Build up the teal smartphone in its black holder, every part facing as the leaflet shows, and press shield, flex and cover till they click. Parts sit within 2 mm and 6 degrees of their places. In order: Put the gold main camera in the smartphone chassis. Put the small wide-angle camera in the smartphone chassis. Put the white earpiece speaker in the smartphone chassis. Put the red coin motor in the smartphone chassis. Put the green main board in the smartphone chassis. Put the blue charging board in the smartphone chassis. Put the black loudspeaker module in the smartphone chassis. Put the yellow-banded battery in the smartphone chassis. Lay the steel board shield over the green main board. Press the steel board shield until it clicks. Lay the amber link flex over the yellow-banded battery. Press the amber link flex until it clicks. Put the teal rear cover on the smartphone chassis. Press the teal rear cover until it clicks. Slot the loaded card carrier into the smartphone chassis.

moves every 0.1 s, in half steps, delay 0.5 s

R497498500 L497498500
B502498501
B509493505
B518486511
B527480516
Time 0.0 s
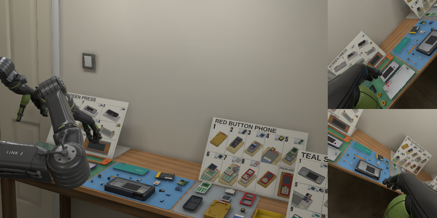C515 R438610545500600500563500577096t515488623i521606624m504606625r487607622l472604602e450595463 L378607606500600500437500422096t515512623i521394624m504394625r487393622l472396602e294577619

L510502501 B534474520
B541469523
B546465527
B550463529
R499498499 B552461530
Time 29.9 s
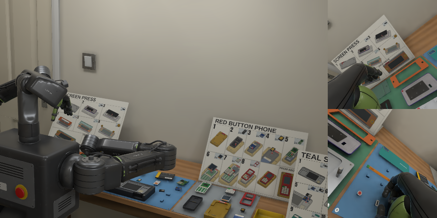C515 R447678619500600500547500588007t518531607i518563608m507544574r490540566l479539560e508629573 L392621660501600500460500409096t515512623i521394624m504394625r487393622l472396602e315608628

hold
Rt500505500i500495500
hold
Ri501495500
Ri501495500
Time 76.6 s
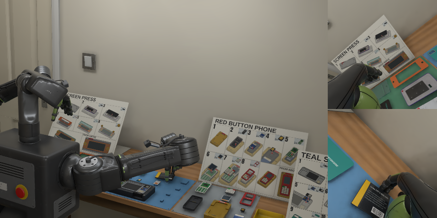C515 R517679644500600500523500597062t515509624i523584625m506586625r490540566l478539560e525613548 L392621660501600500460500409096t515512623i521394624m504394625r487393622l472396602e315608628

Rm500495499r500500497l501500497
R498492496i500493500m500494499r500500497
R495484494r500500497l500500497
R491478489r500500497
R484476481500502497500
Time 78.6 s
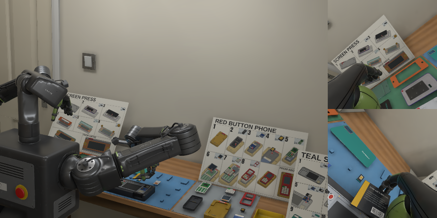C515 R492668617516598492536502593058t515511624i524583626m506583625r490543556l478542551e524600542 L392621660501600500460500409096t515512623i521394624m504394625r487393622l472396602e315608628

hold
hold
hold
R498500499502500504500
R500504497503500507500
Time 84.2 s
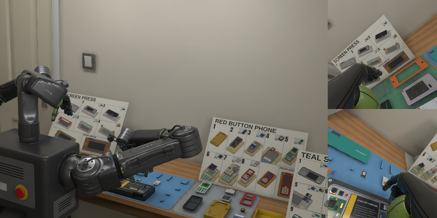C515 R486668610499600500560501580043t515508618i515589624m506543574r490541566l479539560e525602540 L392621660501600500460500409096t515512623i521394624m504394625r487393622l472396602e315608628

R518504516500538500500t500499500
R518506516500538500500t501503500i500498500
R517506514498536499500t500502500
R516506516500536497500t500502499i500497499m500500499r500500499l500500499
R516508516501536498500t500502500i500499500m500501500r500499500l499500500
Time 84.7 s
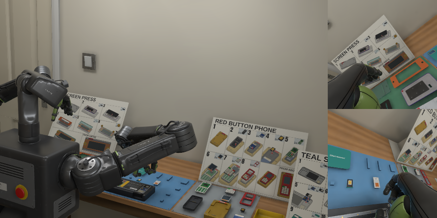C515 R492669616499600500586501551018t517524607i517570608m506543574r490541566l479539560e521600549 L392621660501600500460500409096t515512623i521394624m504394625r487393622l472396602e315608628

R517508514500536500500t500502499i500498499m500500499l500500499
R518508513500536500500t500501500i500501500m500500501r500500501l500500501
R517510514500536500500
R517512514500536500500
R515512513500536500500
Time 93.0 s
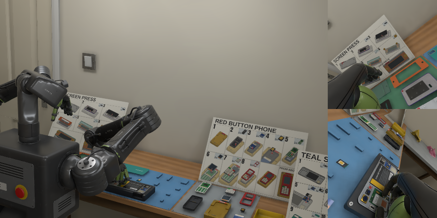C515 R462677611500600499590500457014t518527606i518566608m506545565r490541558l478541552e490597580 L392621660501600500460500409096t515512623i521394624m504394625r487393622l472396602e315608628

R501476498m500500504r500500502l500500502
Rr500500502l500500502
Rm500500501r500500502
R500498497m500500501r500500502l500500502
hold
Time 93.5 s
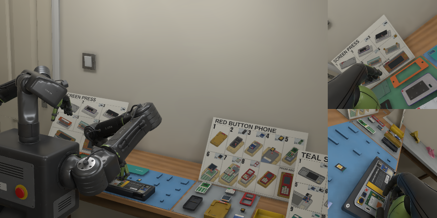C515 R462671611500600500590500457014t517527607i517567608m506544570r490539562l479539555e491594579 L392621660501600500460500409096t515512623i521394624m504394625r487393622l472396602e315608628

Rr500501501
R502498497r500501501
Rt513507502i499508503m500500505r500500502
Rt535523500i500534509m498510532r500500516l501499506
Rt545541489i504557501m497553551r496526548l496509531
Rt534553475i506557488m498597527r492577546l487543544
Rt506553467i508536484m500595491r493597514l477575522
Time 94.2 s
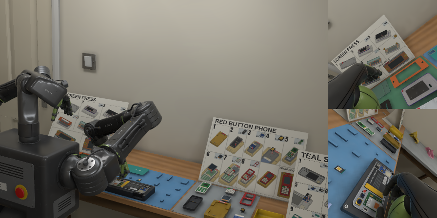C515 R462669611500600500590500457014t517527607i517567608m506544574r490540565l478539559e491593578 L392621660501600500460500409096t515512623i521394624m504394625r487393622l472396602e315608628

Rt490538475i507518487r497570486l485568496
Rt490518488i504505495m501511492l495534486
Rt495502501i498490509m500494505r500509492l501512491
Rt497486511i491461525m499455521r501483510l501498502
Rt490471514i491430526m500412502r504430513l506465514
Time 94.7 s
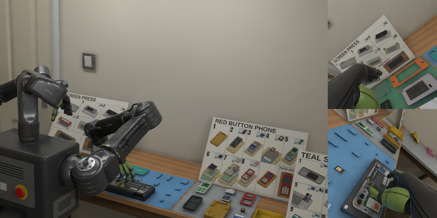C515 R462669611500600500590500457030t567567598i520625611m503599627r486569617l474550594e491593578 L392621660501600500460500409096t515512623i521394624m504394625r487393622l472396602e315608628

Rt479460508i495427513m502410463r507405479l514429498
Rt469458496i500448500m503447453r506430453l516432467
Ri502475496r503474455l505463458
Rt488484496i500493498m500498493l505492473
Rt495496497i500497499m500499494r500500493l503500492
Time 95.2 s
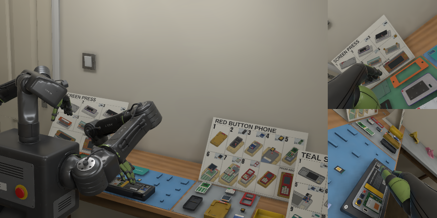C515 R462669611500600500590500457007t556594583i519615620m503618624r483627612l460614593e491593578 L392621660501600500460500409096t515512623i521394624m504394625r487393622l472396602e315608628

R501498498500498500500t498498499i500496499l501500497
R500500500500484497500t498499499
R500502500500470493500t499499499
R501502498499466492500t499499499
R500502497497464490500t499500499
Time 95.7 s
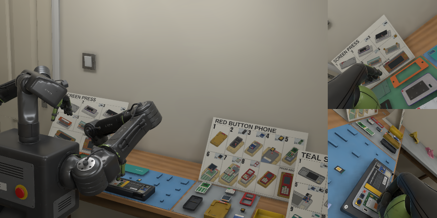C515 R462669611500600500590500457000t524546583i517551625m506544579r490540568l477538561e491593578 L392621660501600500460500409096t515512623i521394624m504394625r487393622l472396602e315608628

R498502499500464490500
R500504500500464490500e490488500
R501504498500464490500
R500502497501466491500
R501502496501466491500
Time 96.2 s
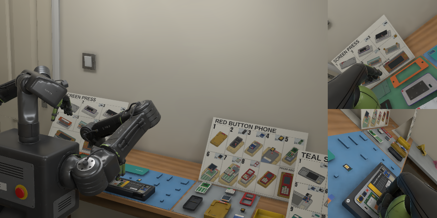C515 R462670611505600499597495478000t522544581i517548624m506543574r490540566l477538560e490592578 L392621660501600500460500409096t515512623i521394624m504394625r487393622l472396602e315608628

R501504496501464491500
R501504496503466492500
R500504497503472492500
R500506497502484497500
R501508498
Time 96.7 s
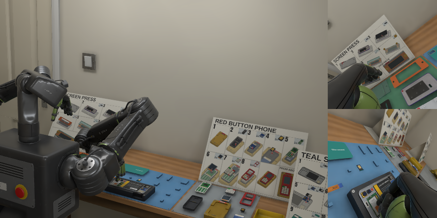C515 R462671611515599502598485511000t521544580i517548624m506543574r490540566l477538560e487590578 L392621660501600500460500409096t515512623i521394624m504394625r487393622l472396602e315608628

R502510497
R502514497500500500500
R501518498i500501500
R501520498
Ri500501500
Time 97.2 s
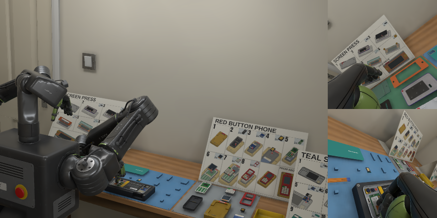C515 R462673611520598508592479534000t521544580i517548624m506543574r490540566l477538560e487588578 L392621660501600500460500409096t515512623i521394624m504394625r487393622l472396602e315608628

R501518498i499503501
R501510498i499504502
R501502498
R502488497i500501500
R504476498
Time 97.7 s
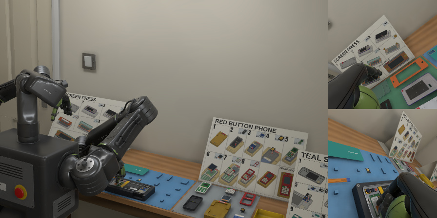C515 R463673612521597510591477534000t521544580i517547624m506543574r490540566l477538560e487589578 L392621660501600500460500409096t515512623i521394624m504394625r487393622l472396602e315608628

R501470498
R500472497i500502501
R500482497i500502501
hold
hold
hold
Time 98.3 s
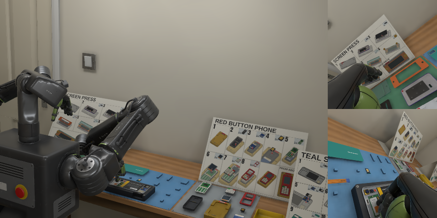C515 R463671612520598508591479534000t521544580i517547624m506543574r490540566l477538560e488587577 L392621660501600500460500409096t515512623i521394624m504394625r487393622l472396602e315608628

Rt499500508i498508502
Rt497491529i497527504
Rt495467542i497545502l501500500
Rt495450532i499547497
Rt497456513i500533495
Rt499474500
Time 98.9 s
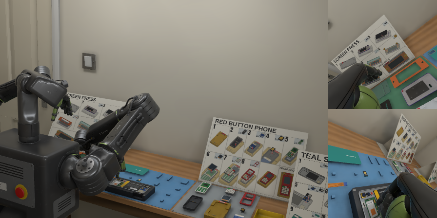C515 R462667612520598508592479534000t521544580i518548625m506543574r490540566l477538560e488585575 L392621660501600500460500409096t515512623i521394624m504394625r487393622l472396602e315608628

Rt500490498
Rl501501500
R501496498t499509501i500495502
R501490506499496502500t499511501i500489502
R501486513499494502500t500512500i500487501
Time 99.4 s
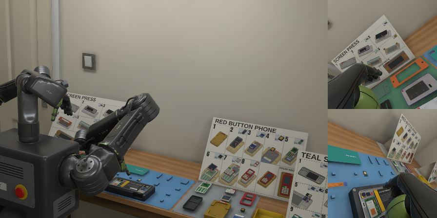C515 R462667611520598508592479534059t515498625i515600625m506543574r490540566l478538560e488585575 L392621660501600500460500409096t515512623i521394624m504394625r487393622l472396602e315608628

R499490519500488503500t500510496i500488496
R499496522499484504500t500511489i500490490
R500502524498482506500t501512484i501488483
R501506526498482506500t501510487i501490487
R501506523498480503500t501512492i501490493
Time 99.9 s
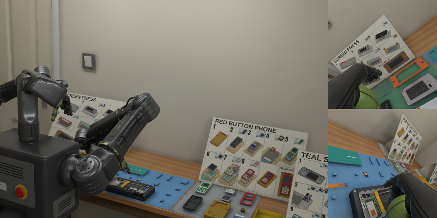C515 R462666613519598508591480536057t515498624i515596626m506543574r490540566l479539560e489585575 L392621660501600500460500409096t515512623i521394624m504394625r487393622l472396602e315608628

R499506522498480503500t501510497i501490498
R501508523498482506500t501512499i501488500
R501510523498482506500t501507500i501493500e512506494
R501510523498482503500t501504500i501495500
R499508522498482503500t500504500i500496500
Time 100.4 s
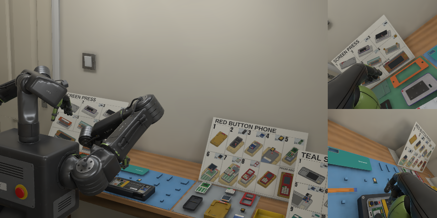C515 R462667620513599508585484550028t516517608i516576608m506543574r490540566l479539560e492586573 L392621660501600500460500409096t515512623i521394624m504394625r487393622l472396602e315608628

R499510522497480505500t499495499i500496499m500500499r500500499l500500499
R500512520497480505500t500499500i500498500m500501500r500500499l500499500
R500512520498482503500t500499499i500499499l500499500
R500512520498482503500t501503499i501497499m500500499r500500499l500500499
R500514520497482505500t500501500i500499500m500500501r500500501l500501500
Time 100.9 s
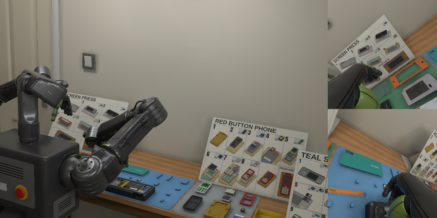C515 R462669626509599507575489565009t518530607i518564608m506543574r490540566l479539560e495588572 L392621660501600500460500409096t515512623i521394624m504394625r487393622l472396602e315608628

R500514520497482505500t500502500i500498499m500500499r500500499l501501499
R500514520498480503500t500502501i499501501m500500501r500500501l501500501
R500518517498480503500
R499520512498484503500
R501518508498488503500i500501500
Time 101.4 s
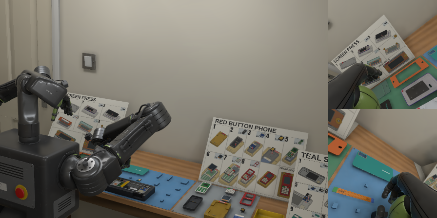C515 R462673633504600505563494578007t517530605i518560607m506543573r490540565l478539559e499591571 L392621660501600500460500409096t515512623i521394624m504394625r487393622l472396602e315608628

R502512504499492502500
hold
R500498497500500500500
hold
hold
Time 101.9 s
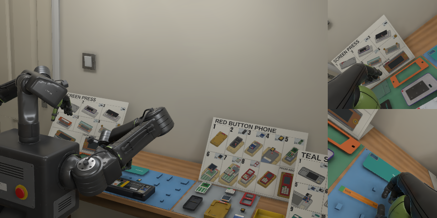C515 R461679638500600501549499587005t517532607i518561608m506543574r490540566l479539560e502596571 L392621660501600500460500409096t515512623i521394624m504394625r487393622l472396602e315608628

R490490500500504500500
R478484504500506500500
R469488505500508500500
R468496504500510500500
R473506503500508500500
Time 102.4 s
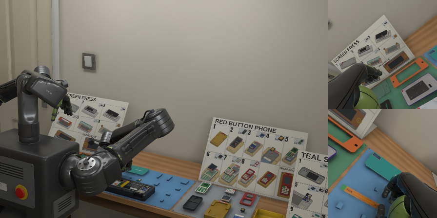C515 R461680638500600501547499588005t517532607i518562608m506543574r490540566l479539560e502597572 L392621660501600500460500409096t515512623i521394624m504394625r487393622l472396602e315608628

R483510503500506500500
R490506500
hold
hold
hold
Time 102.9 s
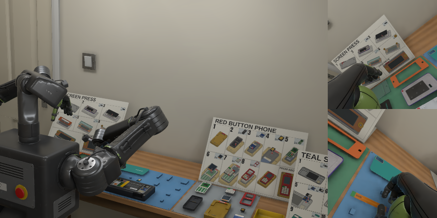C515 R454678640500600500553500585005t517532607i518562608m506543574r490540566l479539560e497596576 L392621660501600500460500408096t515512623i521394624m504394625r487393622l472396602e315608628

R500504500
R497512500e500514507
R496514499e503524510
R498512499e505524506
R500510500e505518503
R500508497500502500500
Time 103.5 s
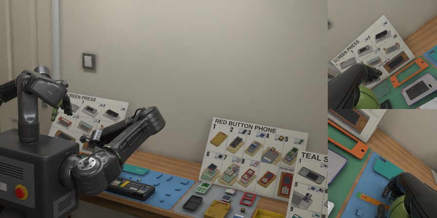C515 R453680640500600500554500584005t517532607i518562608m506543574r490540566l479539560e494597578 L392621660501600500460500409096t515512623i521394624m504394625r487393622l472396602e315608628

R501502498
R500502497
hold
hold
Rt500505500i500495500
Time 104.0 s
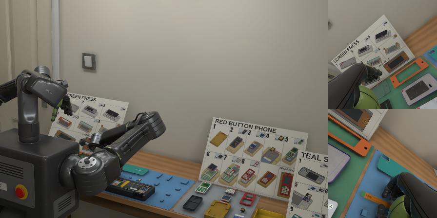C515 R452684641500600500554500584005t517532607i518562608m506543574r490540566l479539560e495602580 L392621660501600500460500409096t515512623i521394624m504394625r487393622l472396602e315608628

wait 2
Ri501495500
Rt500496500
Rt500498499i500499499
Rt500501498i500499498m500500498r500500497l500500498
Rt500503499i500498499m500500497l500500497
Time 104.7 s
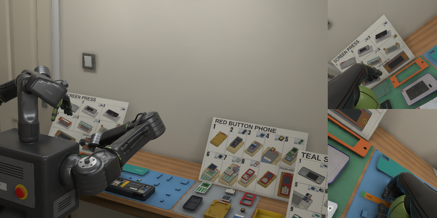C515 R452684641500600501555499583002t517535607i518560608m506543574r490540566l479539560e495603580 L392621660501600500460500409096t515512623i521394624m504394625r487393622l472396602e315608628

R501496496m500500497r500500497
R502488494m500500497r500500497l501500497
R506478492i500497499m500500497r500500497
R508472489t501503499m500500497l500501498
R513470482m500500497r500501498
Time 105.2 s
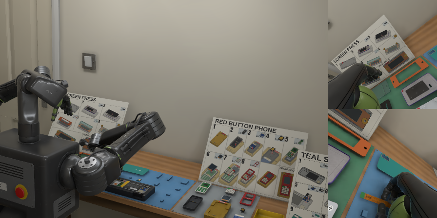C515 R452684641500600501555499583000t517535606i519557607m506543574r490540566l479539560e495603580 L392621660501600500460500409096t515512623i521394624m504394625r487393622l472396602e315608628

R517472473
R523474465
R527476458
R532478452
R536482447
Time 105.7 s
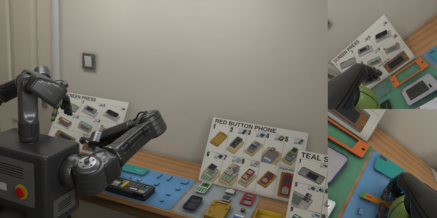C515 R453680639500600500555500584000t518536606i519556608m506543568r490540561l479539555e496600578 L392621660501600500460500409096t515512623i521394624m504394625r487393622l472396602e315608628

R537488445
R533492447
R529498452
R526502460
R520508468e516500477
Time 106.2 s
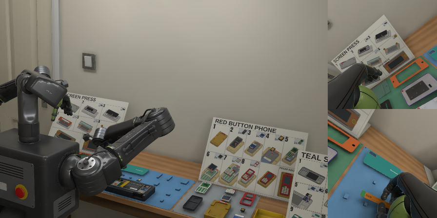C515 R458674631500600501555500584000t518536606i519556608m506543566r490541560l479540554e504596569 L392621660501600500460500409096t515512623i521394624m504394625r487393622l472396602e315608628

R513512478
R507510487
R502506494
hold
hold
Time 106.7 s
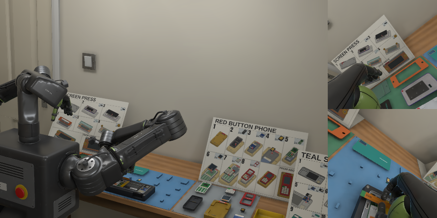C515 R467673616500600501555500584000t518536606i519556608m506543566r490541560l479540554e513595558 L392621660501600500460500409096t515512623i521394624m504394625r487393622l472396602e315608628

hold
R503498502500506500500
R508500506500510500500
R508502506500512500500
R507504505500512500500
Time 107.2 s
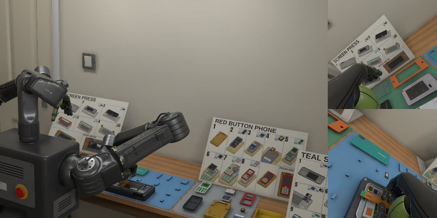C515 R469675613500600500555500584000t518536606i519556608m506543566r490541560l479540554e515595556 L392621660501600500460500409096t515512623i521394624m504394625r487393622l472396602e315608628

R505504503501510498500
R503504502501508498500
R502504501
R501502498500504500500
hold
hold
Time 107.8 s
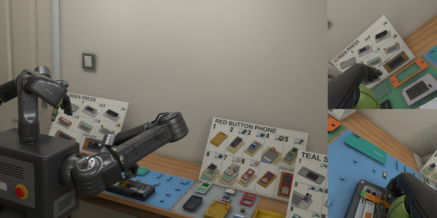C515 R470676615500600500561500579000t518536606i519556608m506543566r490541560l479540554e514596558 L392621660501600500460500409096t515512623i521394624m504394625r487393622l472396602e315608628

Rt500502499m500501500r500501499l500500499
Rt500501500i500499500m500501500l500500499
Rt500499500i500501500m500499500r500499500l500500501
Rt500496500i500503500m500499500r500499501l500500501
hold
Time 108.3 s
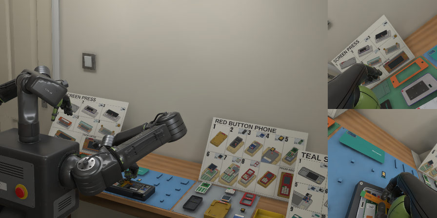C515 R471677615501600500566499575000t518536606i519556608m506543566r490541560l479540554e513596560 L392621660501600500460500409096t515512623i521394624m504394625r487393622l472396602e315608628

hold
hold
R500492500i499502500
R500486500t500501500m500500504r500500502l500500502
R500478497m500500506l501499504
R501476496m500500506r500500502l501499504
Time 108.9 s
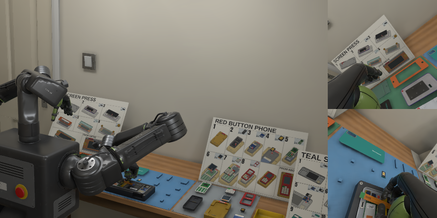C515 R471677615501600500566499575003t518533606i519558608m506543566r490541560l478540554e513596560 L392621660501600500460500409096t515512623i521394624m504394625r487393622l472396602e315608628

R501472498m500501503r500500502
R501472498m500501502r500500502
R500482497r500500502l500500501
R500492497r500500502
Rm500500501r500500502
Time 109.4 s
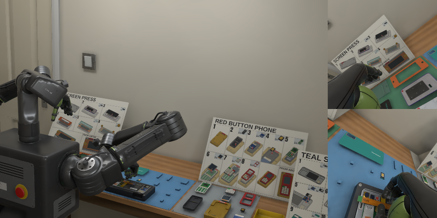C515 R471674616501600500566499575004t518533606i518561608m506543570r490541562l478540557e513595559 L392621660501600500460500409096t515512623i521394624m504394625r487393622l472396602e315608628

hold
R502498497502498501500t500499500i500501500
R511496491502496501500
R524494483500494500500
R537496475500490500500
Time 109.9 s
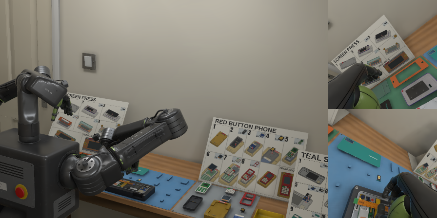C515 R471669615501600500566499575005t518533606i518561608m506544573r490540565l479539559e513593557 L392621660501600500460500409096t515512623i521394624m504394625r487393622l472396602e315608628

R544502470500486500500
R546506467500484500500e537516431
R547508469500486500500
R540508472500488500500e534534436
R533510477500488500500e531544443
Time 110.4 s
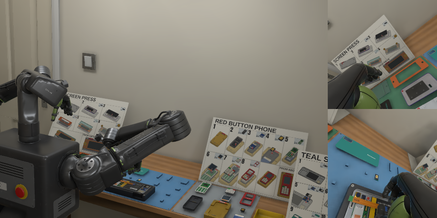C515 R473669614500600501563499577006t518532606i518562608m506543574r490540566l479539560e516593553 L392621660501600500460500409096t515512623i521394624m504394625r487393622l472396602e315608628

R527512483500490500500e523538455
R518512486500494500500e512522469
hold
R500500497
hold
